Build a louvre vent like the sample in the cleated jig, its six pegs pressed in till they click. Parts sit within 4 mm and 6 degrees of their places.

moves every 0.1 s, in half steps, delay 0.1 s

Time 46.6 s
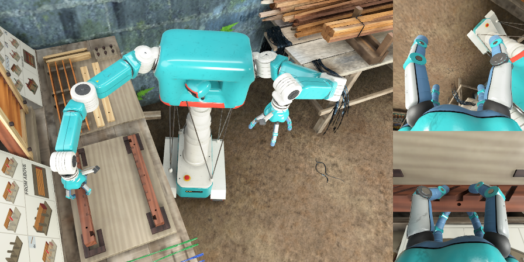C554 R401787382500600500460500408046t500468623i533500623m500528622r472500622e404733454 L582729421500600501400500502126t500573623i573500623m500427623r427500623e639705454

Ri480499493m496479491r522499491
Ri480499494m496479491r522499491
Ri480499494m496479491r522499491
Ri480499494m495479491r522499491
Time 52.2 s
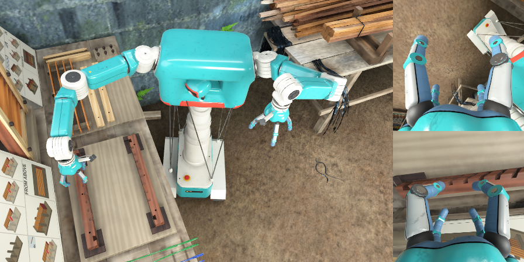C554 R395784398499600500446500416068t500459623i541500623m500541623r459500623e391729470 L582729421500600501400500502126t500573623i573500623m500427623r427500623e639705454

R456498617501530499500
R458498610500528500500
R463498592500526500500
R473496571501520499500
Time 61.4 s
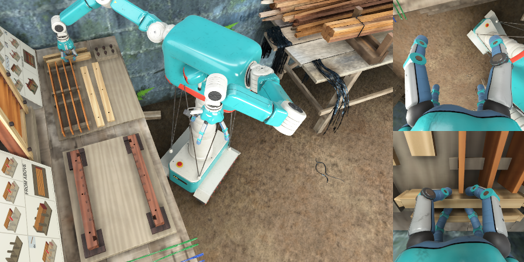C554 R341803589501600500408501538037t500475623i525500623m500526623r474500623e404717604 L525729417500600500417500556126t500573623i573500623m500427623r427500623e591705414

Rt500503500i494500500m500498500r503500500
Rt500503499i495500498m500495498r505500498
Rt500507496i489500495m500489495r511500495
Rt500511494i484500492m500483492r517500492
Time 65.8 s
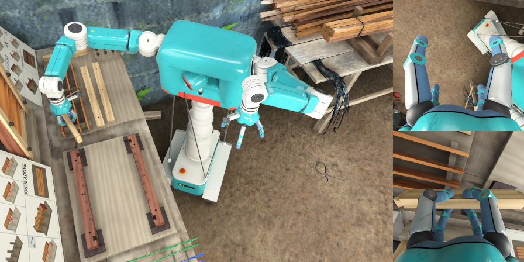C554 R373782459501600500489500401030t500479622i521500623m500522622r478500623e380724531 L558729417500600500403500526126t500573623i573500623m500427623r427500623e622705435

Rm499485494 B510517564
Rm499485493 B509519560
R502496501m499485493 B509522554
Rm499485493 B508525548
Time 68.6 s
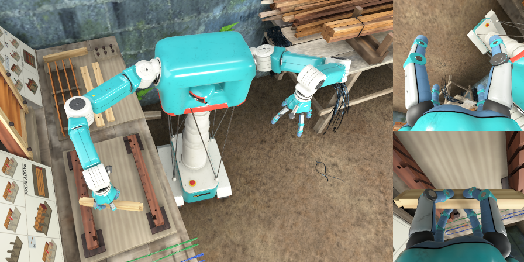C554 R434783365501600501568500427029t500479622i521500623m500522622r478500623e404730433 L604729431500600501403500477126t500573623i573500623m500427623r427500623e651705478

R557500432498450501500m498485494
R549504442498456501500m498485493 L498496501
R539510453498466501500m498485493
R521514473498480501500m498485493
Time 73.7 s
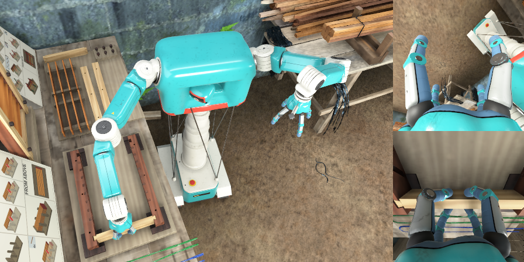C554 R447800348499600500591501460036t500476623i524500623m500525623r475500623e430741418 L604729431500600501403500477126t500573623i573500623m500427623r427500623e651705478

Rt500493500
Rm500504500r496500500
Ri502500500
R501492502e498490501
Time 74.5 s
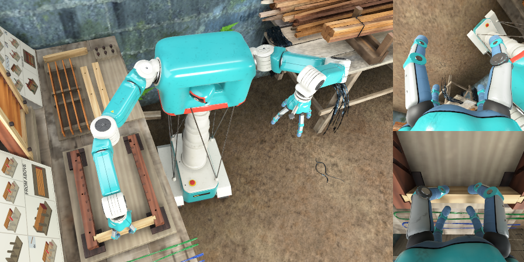C554 R447794348498600500591501459050t500468623i532500623m500532623r468500623e429738418 L604729431500600501403500477126t500573623i573500623m500427623r427500623e651705478

R468438555500522500500
R451476584500532500500
R441496599500538500500e390482577
R443498601499540498500e404476580
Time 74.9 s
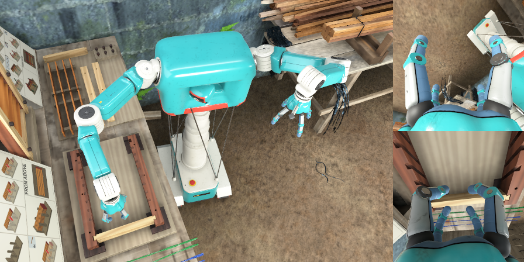C554 R439784361498600500582502443050t500468623i532500623m500532623r468500623e414732426 L604729431500600501403500477126t500573623i573500623m500427623r427500623e651705478

R443498598502538499500e419470583
R442498597502538499500
R449498585502534499500 L499496503
R461496571499528498500
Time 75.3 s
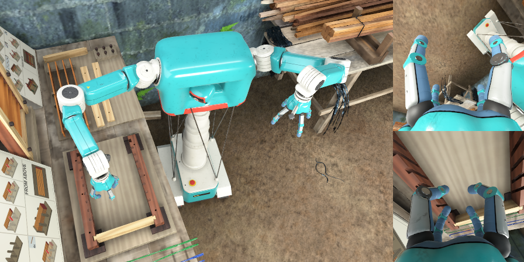C554 R427784382498600500563501423050t500468623i532500623m500532623r468500623e396726444 L604729431500600501403500477126t500573623i573500623m500427623r427500623e651705478

R474498549500518500500
R481498530502512499500
R491498515
hold
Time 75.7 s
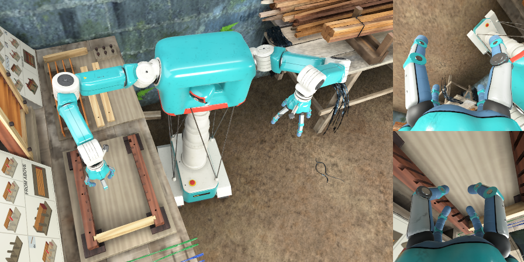C554 R422784391499600500553501415050t500468623i532500623m500532623r468500623e390721454 L604729431500600501403500477126t500573623i573500623m500427623r427500623e651705478

R501498502
hold
R498498501 L498498501 B500501499
B497501491
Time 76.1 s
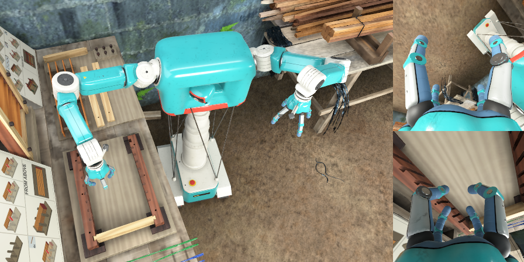C554 R422784391499600500553501415050t500468623i532500623m500532623r468500623e389721455 L604729431500600501403500477126t500573623i573500623m500427623r427500623e651705478

B493501476
R496496505 B488500461
R496496505 L496494505 B484499450
L498496501 B482498441
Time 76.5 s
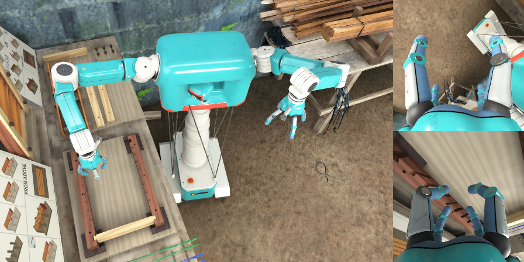C554 R411784405499600500545501411050t500468623i532500623m500532623r468500623e386721468 L596729429500600501401500486126t500573623i573500623m500427623r427500623e648705472

R498498501 B481496433
B482495432
L499498501 B484493437
B487491444
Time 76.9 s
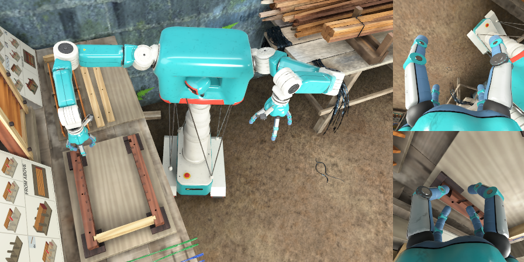C554 R395784432499600500531501405050t500468623i532500623m500532623r468500623e380720498 L582729426500600500400500501126t500573623i573500623m500427623r427500623e639705461

B492490457
R501498499 L503498500
hold
R503498497 L504498501
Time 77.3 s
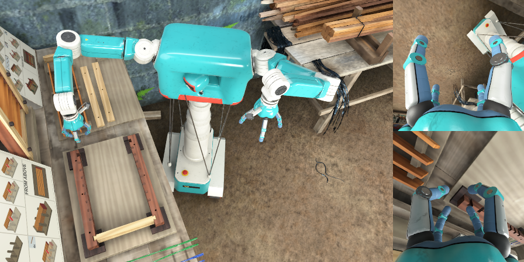C554 R388784446499600501523501403050t500468623i532500623m500532623r468500623e378720516 L573729424500600500400500510126t500573623i573500623m500427623r427500623e633705453

L503496505
hold
hold
hold
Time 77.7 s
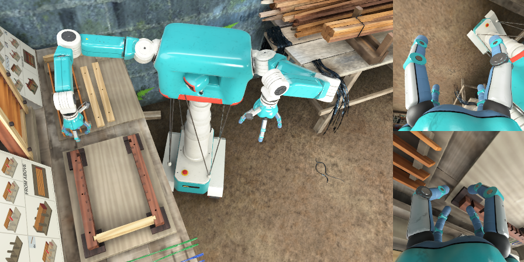C554 R387784447499600501522501402050t500468623i532500623m500532623r468500623e378721518 L573729425500600500401500510126t500573623i573500623m500427623r427500623e632705453

hold
hold
R497498523500508500500t500504500i495500500m500496500r505500500 B500500500
R492498548500516500500
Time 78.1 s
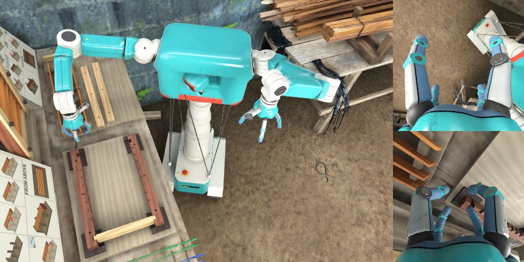C554 R387784447499600501521501402050t500468623i531500623m500532623r469500623e378721518 L573729424500600501401500511126t500573623i573500623m500427623r427500623e632705453

R484498583498526499500t500504500m500496500r505500500
R481500600498534499500t500504500i495500500m500496500r505500500
R479500609500540500500t500504500i496500500m500496500r505500500
R479500615500540500500t500504500i496500500m500496500 L503498503
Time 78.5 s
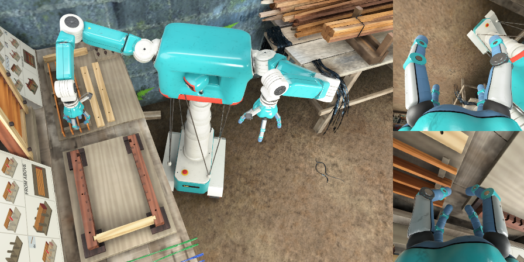C554 R384785465499600500500500400039t500474623i526500623m500527623r475500623e380712532 L573729424500600501401500511126t500573623i573500623m500427623r427500623e632705453

R480500617498540499500t500502500i497500499m500497499r503500499
R479500615500540497500t500505498i491500497m500491497r509500497
R482504599501534498500t500501500i498500500m500498500r502500500e543460561
R487512574500526500500t500504499i494500498m500494498r507500498
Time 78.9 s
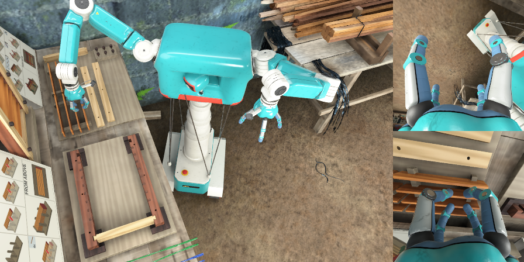C554 R380785489500600500471500404029t500479622i520500622m500521621r481500622e389697550 L573729424500600501401500511126t500573623i573500623m500427623r427500623e632705453

R492520542500514500500t500499501i501500501m500501501r499500501
R496522517t500498501i504500501m500502501r496500501
R499514504i505500502
R500504500500500500500r496500501
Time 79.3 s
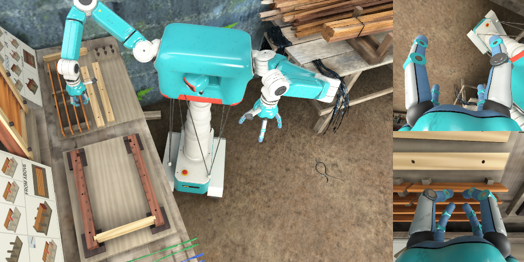C554 R378789497500600500462500407029t500478623i520500622m500521622r480500622e393695555 L573729424500600501401500511126t500573623i573500623m500427623r427500623e632705452

hold
hold
hold
hold
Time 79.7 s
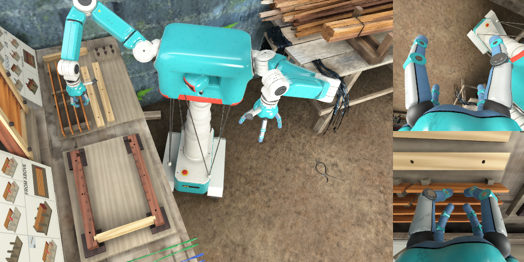C554 R378790497500600500462500407031t500477623i523500623m500522623r478500623e393695555 L573729424500600500401500511126t500573623i573500623m500427623r427500623e632705453

hold
R500496503 L499496502
hold
R500498503500502500500
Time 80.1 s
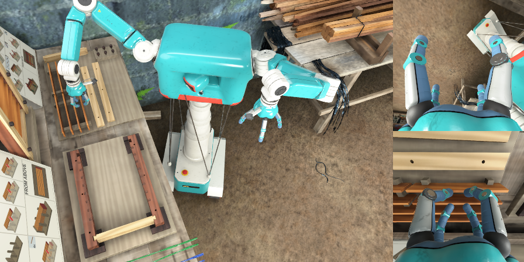C554 R378790497500600500462500407031t500477623i523500623m500522623r478500623e393695555 L573729424500600500401500511126t500573623i573500623m500427623r427500623e632705453

L500498500
R499498502
hold
R499506502
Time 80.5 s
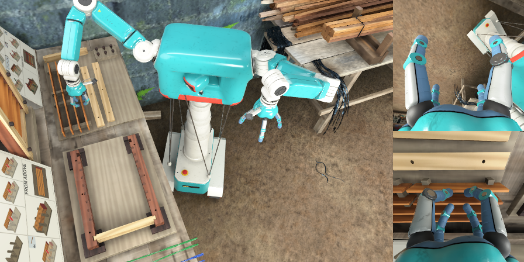C554 R378790497500600500461500408031t500477623i523500623m500522623r478500623e393695555 L573729424500600500401500511126t500573623i573500623m500427623r427500623e632705453

R500516503501500498500
R499526502
R499532502
R499530502502500501500
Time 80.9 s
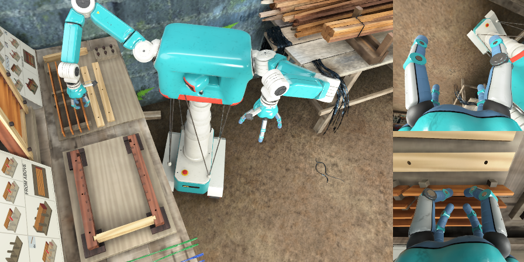C554 R378794497501600501461501408031t500477623i523500623m500522623r478500623e391696553 L573729424500600500401500511126t500573623i573500623m500427623r427500623e632705453

R500526500
R500522500
R500516503
R500506503
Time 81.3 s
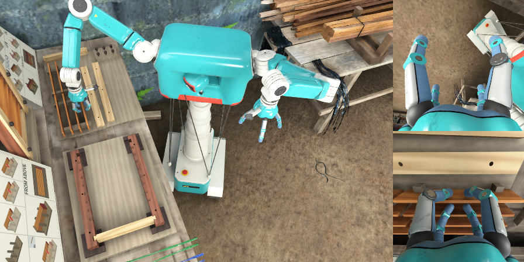C554 R378800497500600501461501408031t500477623i523500623m500522623r478500623e389698550 L573729424500600500401500511126t500573623i573500623m500427623r427500623e632705453

hold
hold
hold
hold
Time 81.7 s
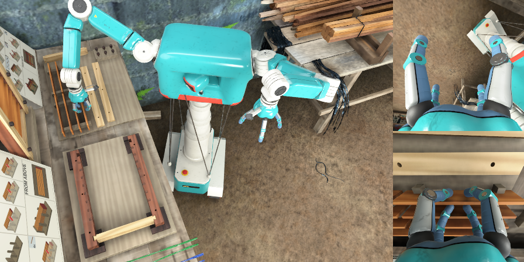C554 R378801497500600501461501408031t500477623i523500623m500522623r478500623e389699550 L573729424500600500401500511126t500573623i573500623m500427623r427500623e632705453

R500496500
hold
hold
R500498500
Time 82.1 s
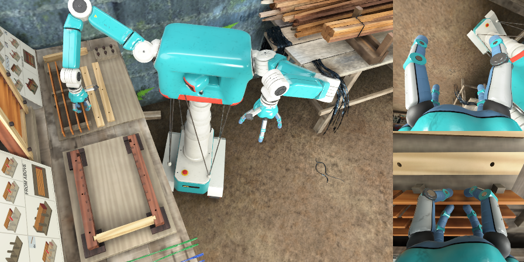C554 R378800497500600501461501408031t500477623i523500623m500522623r478500623e389698550 L573729424500600500401500511126t500573623i573500623m500427623r427500623e632705453

hold
Rt500504500i496500500m500497501r504500500
Rt500505500i495500500m500496501
Rt500505500i495500500m500496500r505500500
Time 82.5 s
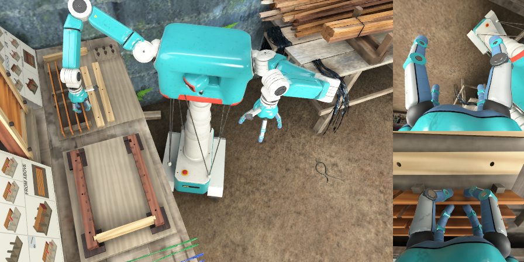C554 R378800497500600501461501408029t500479623i521500623m500521623r479500623e389699550 L573729424500600500401500511126t500573623i573500623m500427623r427500623e632705453

Rt500505500i495500500m500494500r505500500
Rt500505500i495500500m500494500r505500500
Rt500505500i495500500m500495500r505500500
Rt500505500i494500500m500494500r505500500
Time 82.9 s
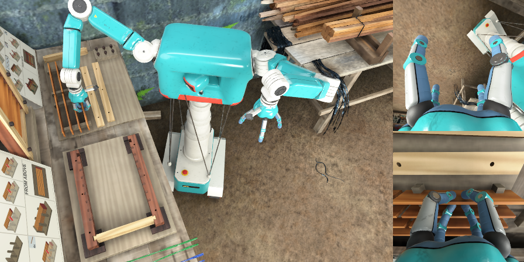C554 R378800497500600501461501408016t500485623i515500623m500515624r485500623e389699550 L573729424500600500401500511126t500573623i573500623m500427623r427500623e632705453

Rt500505500i494500500m500494500r505500500
Rt500499500i494500500m500499500r501500500
Rt500503498i495500497m500494497r505500497
Rt500507496i490500494m500489493r510500494
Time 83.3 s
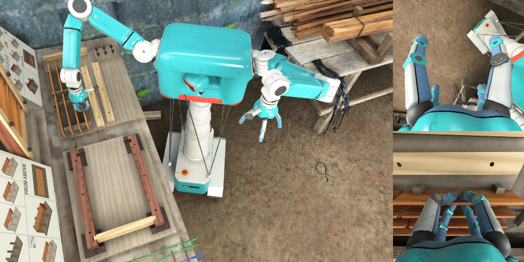C554 R378800497500600501461501408012t500487624i512500625m500513625r487500624e389699550 L573729424500600500401500511126t500573623i573500623m500427623r427500623e632705453

Rt500510495i487500491m500485491r514500492
hold
Rm500487493r512500494
hold
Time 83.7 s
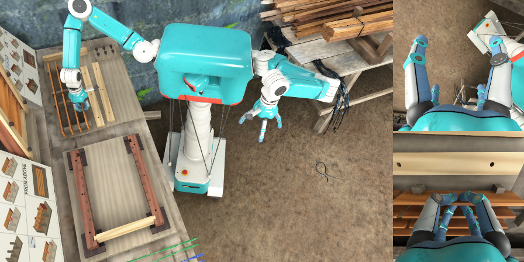C554 R378800497500600501461501408008t500489623i511500623m500511623r489500622e389699550 L573729424500600500401500511126t500573623i573500623m500427623r427500623e632705453

hold
hold
hold
hold
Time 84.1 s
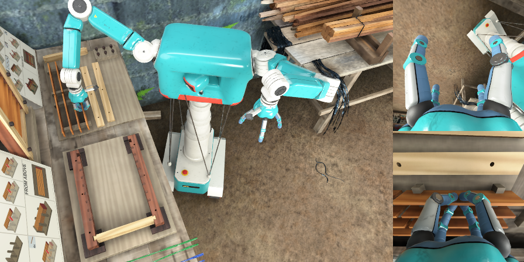C554 R378800497500600501461501408008t500489623i511500623m500511623r489500622e388699550 L573729424500600500401500511126t500573623i573500623m500427623r427500623e632705453

hold
hold
hold
hold
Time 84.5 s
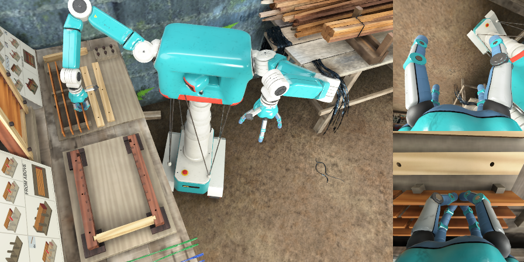C554 R378800497500600501461501408008t500489623i511500623m500511623r489500622e388699550 L573729424500600500401500511126t500573623i573500623m500427623r427500623e632705453

hold
hold
hold
R499476502
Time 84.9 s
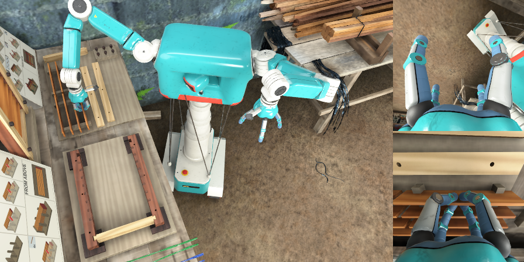C554 R378800497500600501461501408008t500489623i511500623m500511623r489500622e388699550 L573729424500600500401500511126t500573623i573500623m500427623r427500623e632705453

R500450500
R505420494500504497500
R511406483501508496500 L500498503
R525426451502520491500
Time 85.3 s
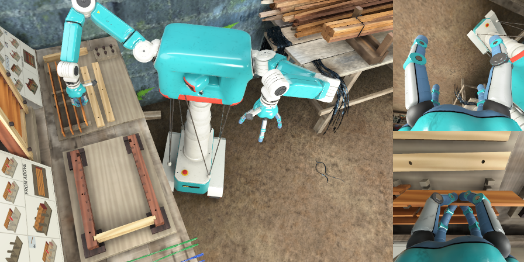C554 R378788496501600501460502409008t500489623i511500623m500511623r489500622e392695553 L573729424500600500401500511126t500573623i573500623m500427623r427500623e632705453

R538456418504532485500
R548484400505538481500
R549498398502538481500
R552502398500540482500
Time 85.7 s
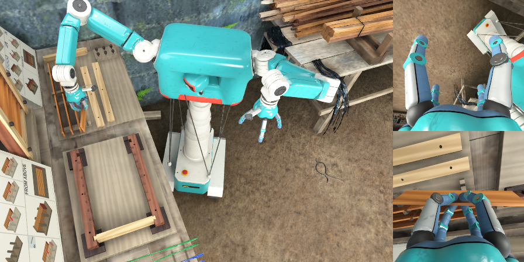C554 R387781478512599503440509420008t500489623i511500623m500511623r489500622e387700547 L573729424500600500401500511126t500573623i573500623m500427623r427500623e632705453

R552500398500540482500
R550500397498542480500
R550500397497542482500
R551500399497540482500e490548430
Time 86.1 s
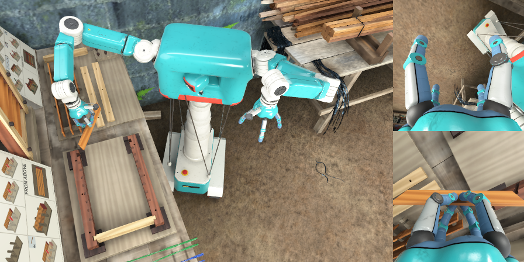C554 R398781456525597497421519441008t500489623i511500623m500511623r489500622e379713530 L573729424500600500401500511126t500573623i573500623m500427623r427500623e632705453

R551500399494540482500
R549500401493540484500
R551502399491540482500
R552502398490540484500
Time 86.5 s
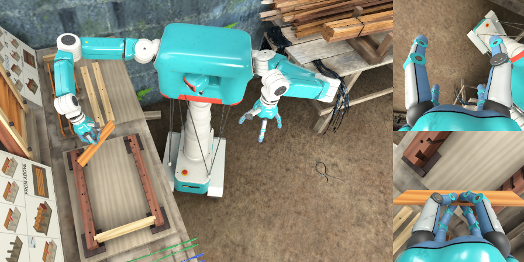C554 R409782433535592484410528466008t500489623i511500623m500511623r489500622e378723515 L573729424500600500401500511126t500573623i573500623m500427623r427500623e632705453

R552500401489540486500
R552500401486542486500
R549500401486542486500
R551500399484542487500e526520439
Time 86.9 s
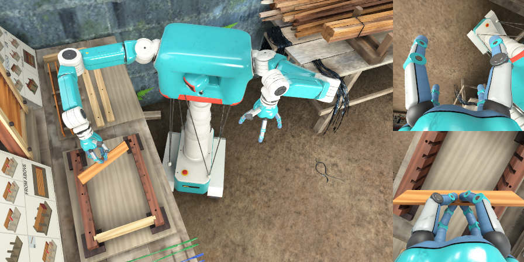C554 R420783411537586466407536491008t500489623i511500623m500511623r489500622e381731501 L573729424500600500401500511126t500573623i573500623m500427623r427500623e632705453

R552500401485540490500e533516434
R554502399484540492500i488499494r511499494e539518433
R550504404484540492500e543520434
R542506416485532493500e544522440
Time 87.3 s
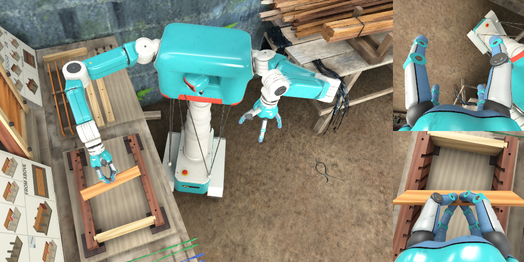C554 R432784389530579447411544514008t500489623i511500623m500511623r489500622e388736487 L573729424500600500401500511126t500573623i573500623m500427623r427500623e632705453

R533512434488522496500e539518452
R520516457494514498500
R509516476
R502508491
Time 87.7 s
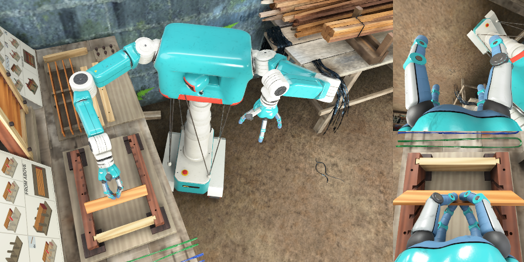C554 R438787375524575438415548524008t500489623i511500623m500511623r489500622e397739476 L573729424500600500401500511126t500573623i573500623m500427623r427500623e632705453

R501502498
hold
Ri488499493r511499494
hold
hold
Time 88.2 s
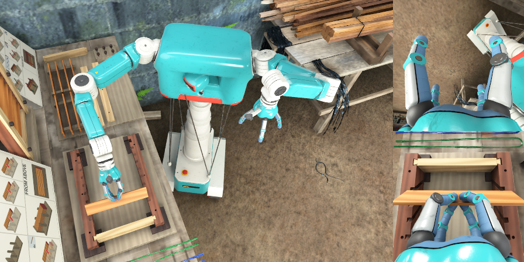C554 R438788374524574438415548524008t500489623i511500623m500511623r489500622e398740475 L573729424500600501401500511126t500573623i573500623m500427623r427500623e632705453

Ri488499493r511499494
Rt500509495i488499493r511499494
Ri488499493r511499494
Ri488499493r511499494
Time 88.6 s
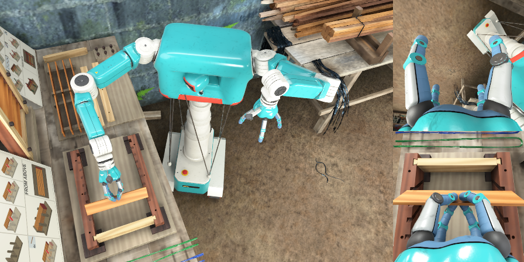C554 R438788375524575438415548524008t500489623i511500623m500511623r489500622e398740475 L573729424500600501401500511126t500573623i573500623m500427623r427500623e632705453

Ri488499493r511499494
Ri488499493r511499494
R500496503i488499493r511499494
Ri488499493r511499494
